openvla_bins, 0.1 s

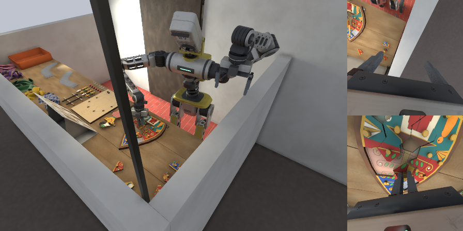R -226 62 1270, -1 85 53, 99 7 -10, 11. L 239 -115 768, 1 75 66, 87 32 -37, 110. Base. Camera 960, -1 -75 -66

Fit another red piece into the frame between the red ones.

126 130 131 128 128 128 1 128 128 128 128 128 128 255 128 128 128
